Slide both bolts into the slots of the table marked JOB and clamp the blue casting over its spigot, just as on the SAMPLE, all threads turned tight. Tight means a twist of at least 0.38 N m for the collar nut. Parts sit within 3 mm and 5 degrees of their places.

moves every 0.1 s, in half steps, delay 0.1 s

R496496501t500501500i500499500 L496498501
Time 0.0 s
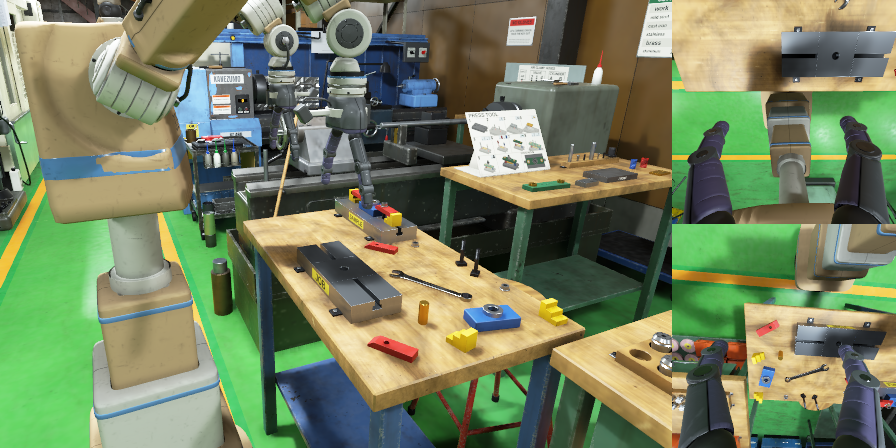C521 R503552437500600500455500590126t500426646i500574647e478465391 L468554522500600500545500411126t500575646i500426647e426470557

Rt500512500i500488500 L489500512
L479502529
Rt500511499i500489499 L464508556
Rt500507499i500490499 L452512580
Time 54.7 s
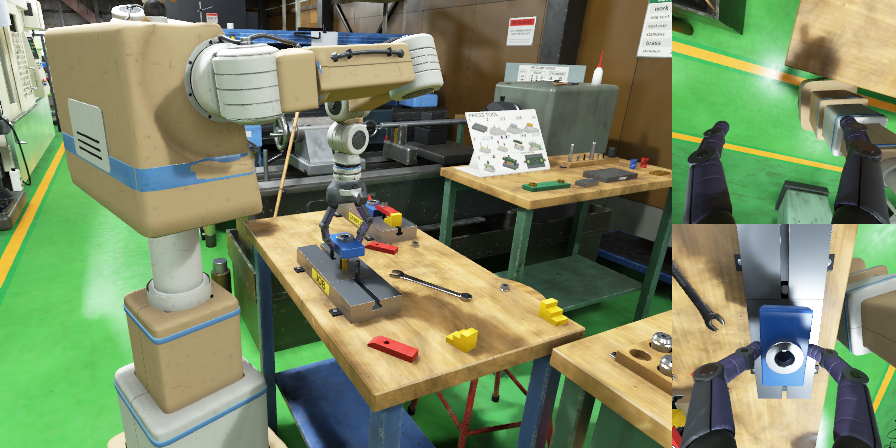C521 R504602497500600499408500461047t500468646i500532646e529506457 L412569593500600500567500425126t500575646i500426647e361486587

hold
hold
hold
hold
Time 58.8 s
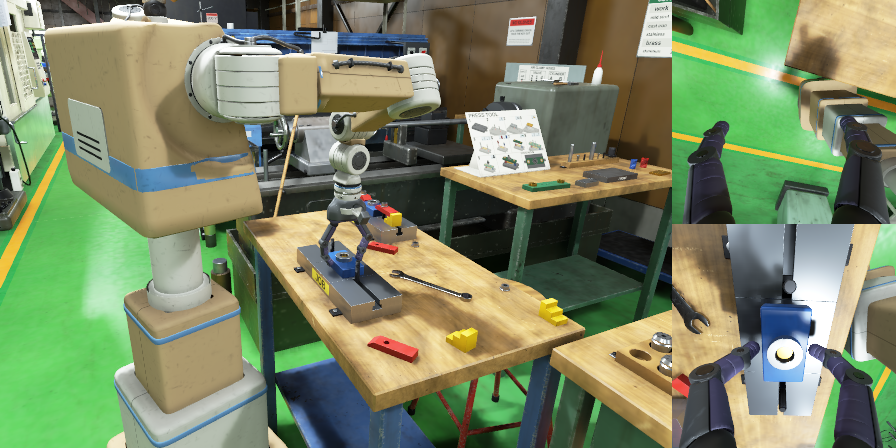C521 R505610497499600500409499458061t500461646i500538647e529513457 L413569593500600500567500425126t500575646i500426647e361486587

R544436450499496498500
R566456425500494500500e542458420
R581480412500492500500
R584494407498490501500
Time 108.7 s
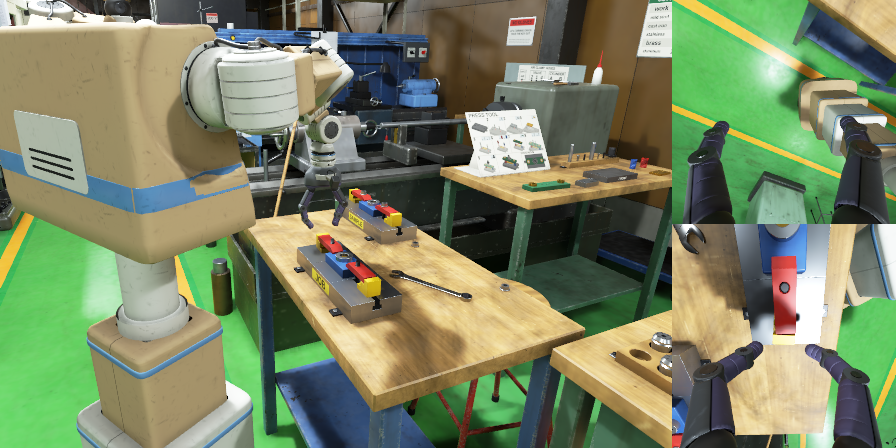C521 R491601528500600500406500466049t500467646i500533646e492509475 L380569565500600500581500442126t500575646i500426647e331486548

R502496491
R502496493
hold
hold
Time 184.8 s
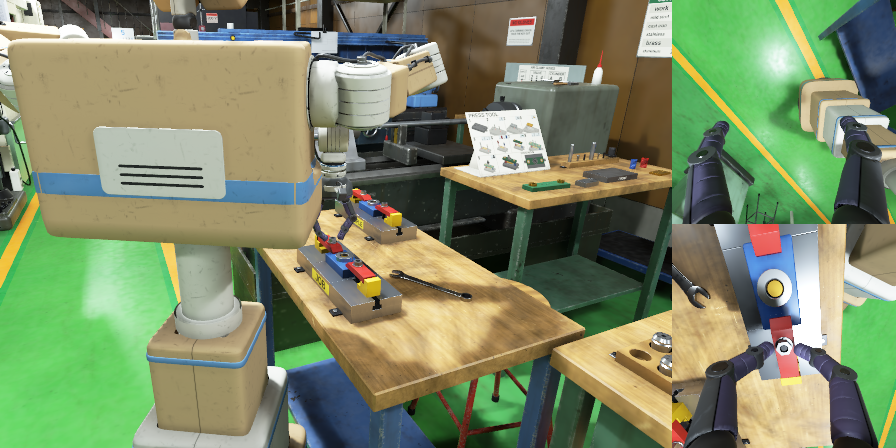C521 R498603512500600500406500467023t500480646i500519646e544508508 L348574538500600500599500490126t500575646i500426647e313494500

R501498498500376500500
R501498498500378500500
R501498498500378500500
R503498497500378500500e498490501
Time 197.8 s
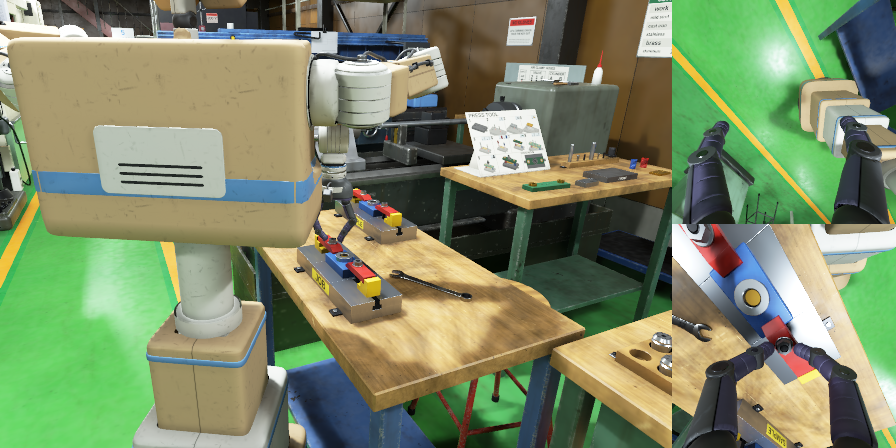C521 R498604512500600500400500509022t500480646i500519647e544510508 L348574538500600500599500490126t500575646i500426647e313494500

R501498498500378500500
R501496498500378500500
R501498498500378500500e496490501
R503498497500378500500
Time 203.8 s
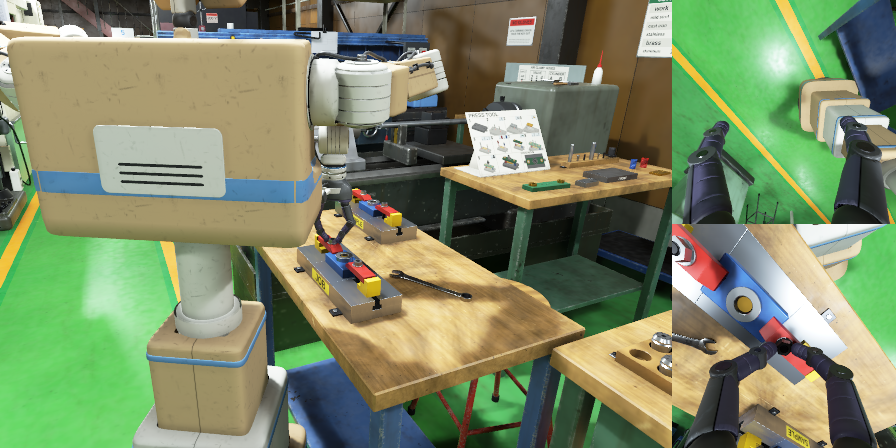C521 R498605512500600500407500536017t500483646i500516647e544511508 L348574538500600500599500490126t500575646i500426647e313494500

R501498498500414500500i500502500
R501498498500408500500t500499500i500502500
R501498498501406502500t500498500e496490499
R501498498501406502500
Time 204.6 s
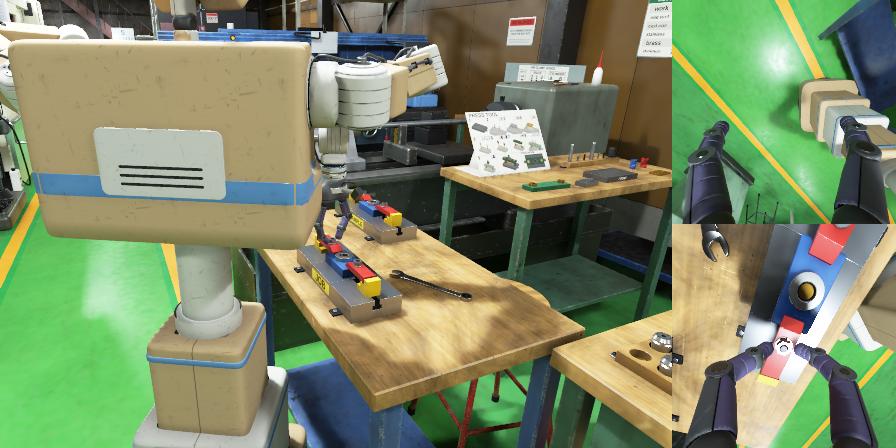C521 R498604512500600501433500425023t500480646i500520647e544509508 L348574538500600500599500490126t500575646i500426647e313494500

hold
hold
Rt500505500i500495500
hold
Ri500495500
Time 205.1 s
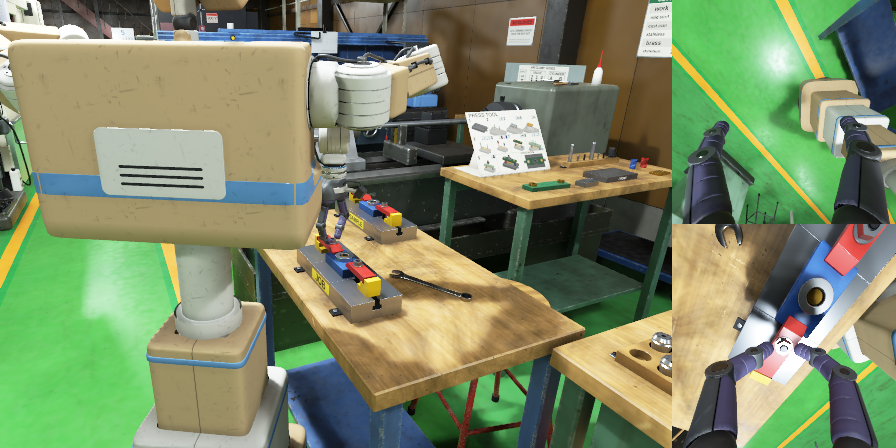C521 R498604512500600500441500419022t500481646i500519647e544509508 L348574538500600500599500490126t500575646i500426647e313494500

Rt500505500i500495500
Rt500501500i500499500
Rt500510496i500484493
Rt500520489i500470483
Rt500527484i500461474
Rt500526485i500463476
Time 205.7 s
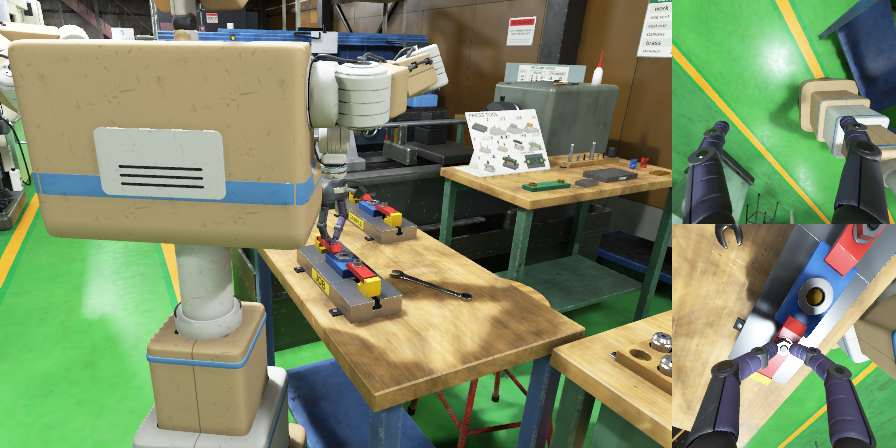C521 R498604512500600500441500419011t500486645i500513646e544509508 L348574538500600500599500490126t500575646i500426647e313494500

Rt500520490i500468480
Rt500520489i500467479
R504502499
hold
R504506499
R503514497
R503520497
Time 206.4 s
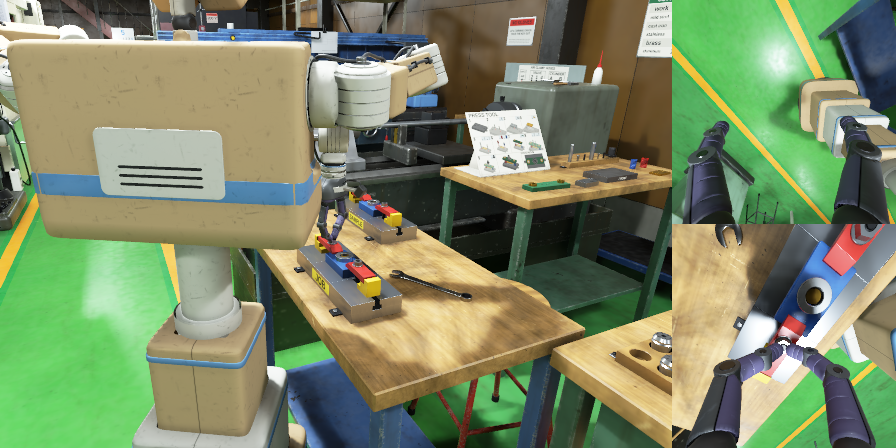C521 R497604512500600500442500419002t500491643i500510644e544508508 L348574537500600500599500490126t500575646i500426647e313494500

R503524497
R503526497
R503526497500504500500
R503526497500510500500
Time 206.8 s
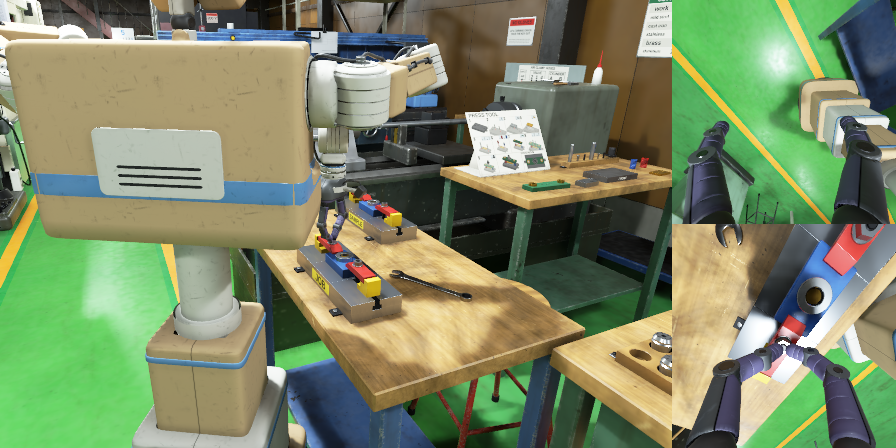C521 R497604512500600501442500419002t500491643i500510644e544509508 L347574537500600500599500490126t500575646i500426647e313494500

R503526497498520501500
R503526497498528501500
R503526497498532501500
R503526497500534500500
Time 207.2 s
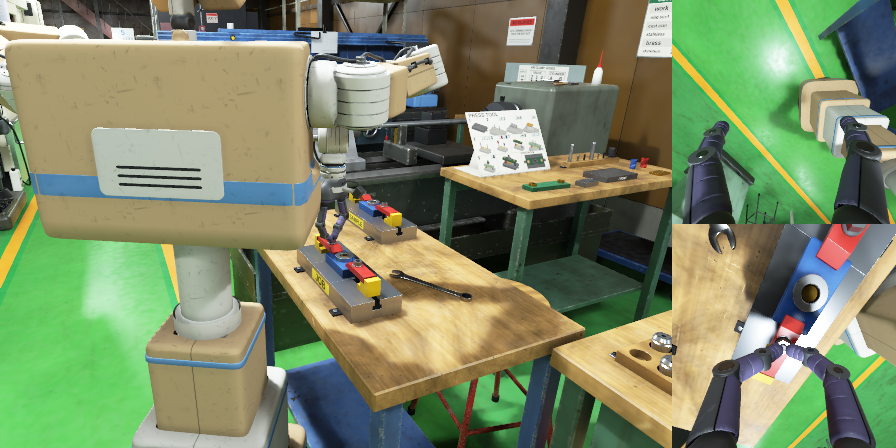C521 R497604512500600501433500426002t500491642i500510644e544509508 L348574537500600500599500490126t500575646i500426647e313494500

R503526497500536500500
R503526497498530501500
R503526497498518501500
hold
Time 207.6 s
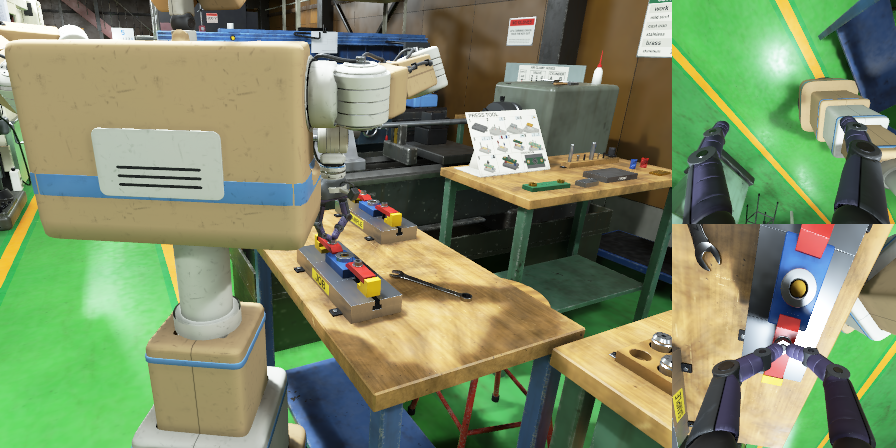C521 R497604512500600501419501441002t500491642i500510644e544510508 L348574537500600500599500490126t500575646i500426647e313494500

hold
R505526496498516501500e493512504
R505526495498530501500e495516504
R505526495498538501500
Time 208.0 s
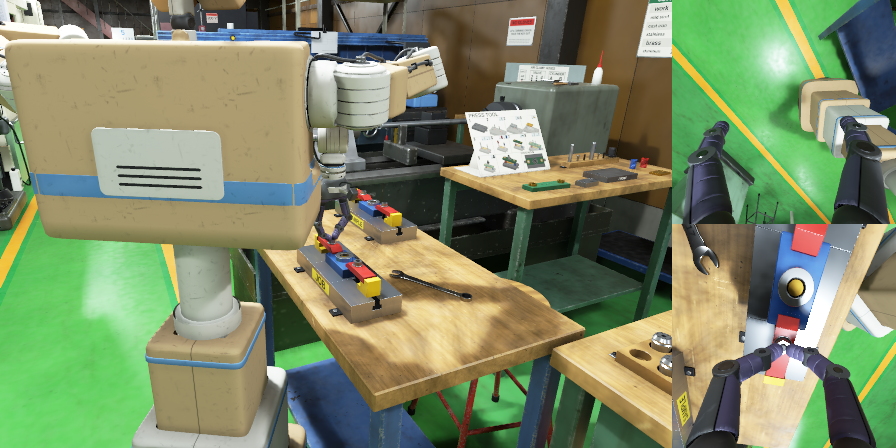C521 R497604512500600501416500445002t500491642i500510644e544509508 L348574537500600500599500490126t500575646i500426647e313494500

R505526495498538501500
R505526495498526501500
hold
hold
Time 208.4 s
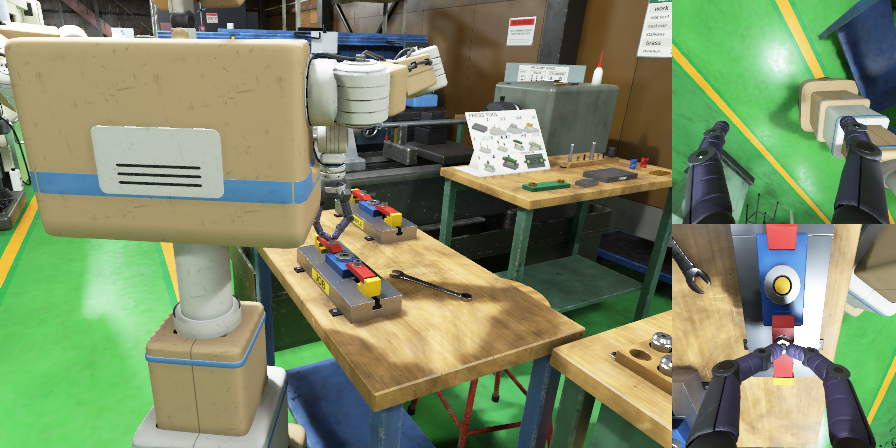C521 R497604513500600501407500464003t500490643i500510644e544510508 L347574537500600500599500490126t500575646i500426647e313494500

R506514492i500467480
R506502492t500512494i500478488
R506500492t500494501i500501499
R506494492t500480503i500519502
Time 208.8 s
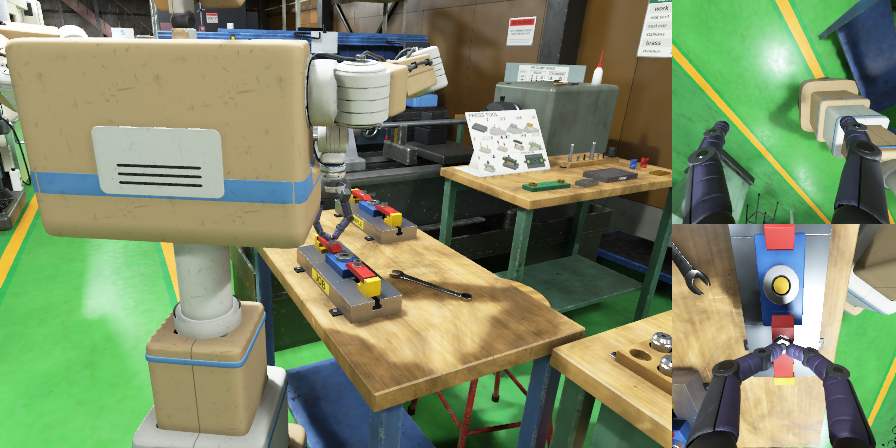C521 R497604513500600500407500465003t500490643i500510644e544510508 L348574538500600500599500490126t500575646i500426647e313494500

R504476493500498500500t500477503i500522502
R503452497502488499500t500481503i500521503
R509424504500460500500t500494501i500509501e508426483
R524406512500432500500e517408466
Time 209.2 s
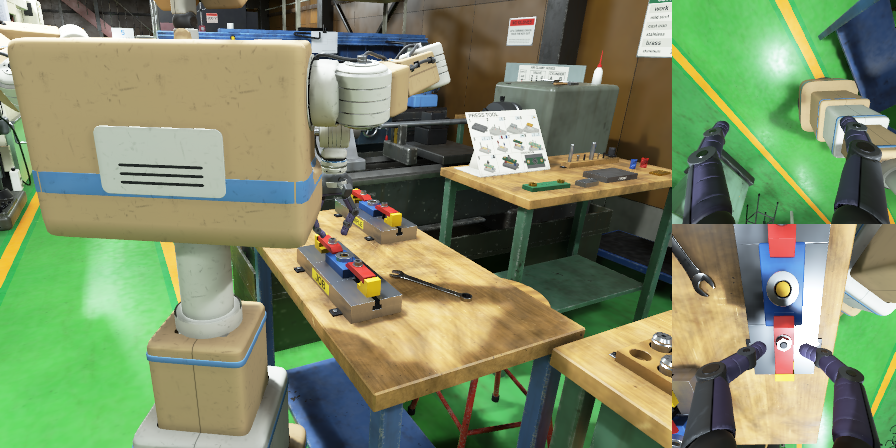C521 R498599512500600500408500462043t500469646i500528646e545506507 L348574537500600500599500490126t500575646i500426647e313494500

R548410524500414500500t500502500e538420450
R567432531499414498500
R567452531499432498500
R553468524500456500500
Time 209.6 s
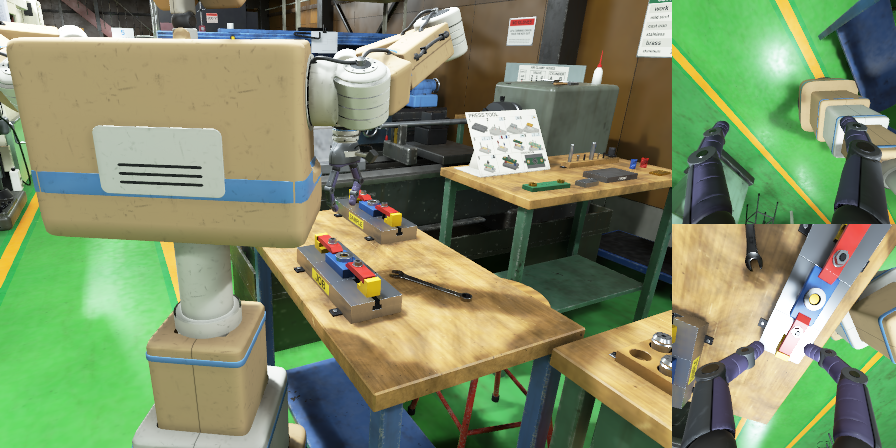C521 R506583516500600501440501420046t500469646i500531647e552491498 L348574537500600500599500490126t500575646i500426647e313494500

R529484513500478500500
hold
hold
hold
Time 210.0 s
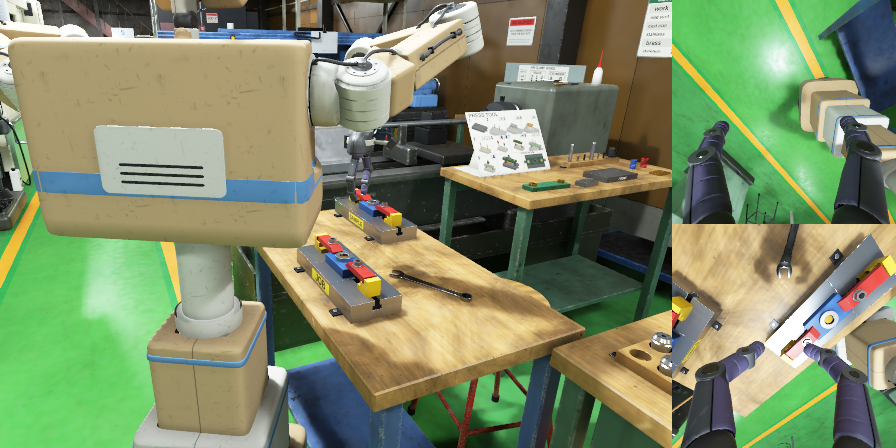C521 R513579520499600500457500409046t500469646i500531647e556490494 L348574538500600500599500490126t500575646i500426647e313494500

hold
hold
hold
hold
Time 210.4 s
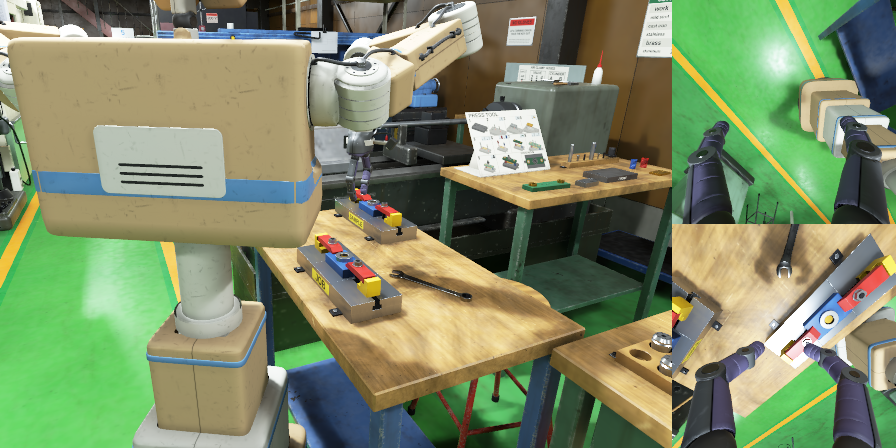C521 R513579520500600500457500410046t500469646i500531647e556490494 L348574538500600500599500490126t500575646i500426647e313494500

hold
hold
hold
hold
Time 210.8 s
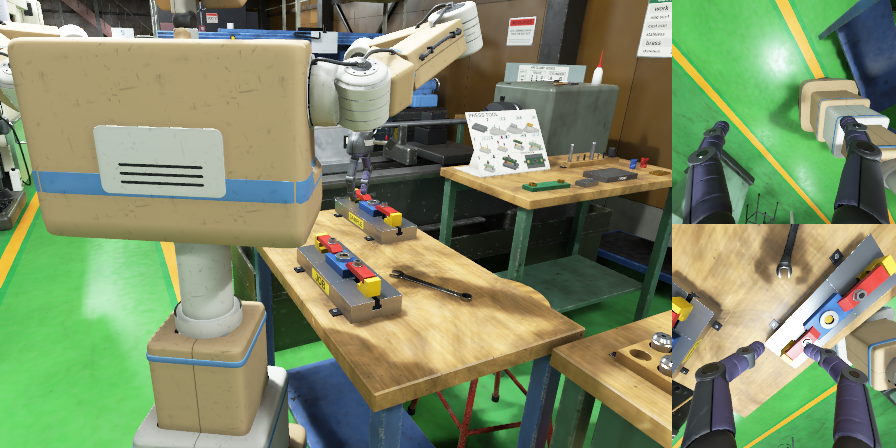C521 R513579520500600500457500410046t500469646i500531647e556490494 L348574538500600500599500490126t500575646i500426647e313494500

done
